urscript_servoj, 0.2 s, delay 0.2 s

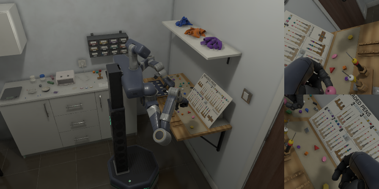R joints 87 74 -54 135 94 -91 15, 321 -231 1067, 0 0 -100, 87 50 0, 12, tips 18 28 106, 17 66 108, 6 43 74, -10 40 66, -21 39 60. L joints 40 85 -74 129 73 -77 39, 343 30 1034, 0 0 -100, -64 77 0, 5, tips 17 -32 106, 18 -60 108, 7 -43 69, -10 -40 61, -21 -40 55. Torso joints 573. Base. Camera -297 -1358 2062, 23 79 -57, 96 -28 0
servoj([1.5130, 1.2952, -0.9359, 2.3603, 1.6486, -1.5868, 0.2587]) # right
rq_move(222) # right
set_thumb([0.018, 0.028, 0.106]) # right
set_index([0.017, 0.066, 0.108]) # right
set_middle([0.006, 0.043, 0.074]) # right
set_ring([-0.010, 0.040, 0.066]) # right
set_little([-0.021, 0.039, 0.060]) # right
servoj([0.6944, 1.4839, -1.2856, 2.2564, 1.2745, -1.3422, 0.6809]) # left
rq_move(242) # left
set_thumb([0.017, -0.032, 0.106]) # left
set_index([0.018, -0.060, 0.108]) # left
set_middle([0.007, -0.043, 0.069]) # left
set_ring([-0.010, -0.040, 0.061]) # left
set_little([-0.021, -0.040, 0.055]) # left
set_torso([0.573])
set_base([0.000, 0.000, 0.0000])

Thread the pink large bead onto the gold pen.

rq_move(223) # right
set_index([0.017, 0.066, 0.107]) # right
set_middle([0.006, 0.044, 0.073]) # right
servoj([0.6996, 1.4683, -1.3081, 2.2570, 1.2515, -1.3324, 0.6756]) # left
rq_move(250) # left
set_thumb([0.017, -0.033, 0.105]) # left
set_index([0.019, -0.057, 0.107]) # left
set_little([-0.022, -0.040, 0.056]) # left
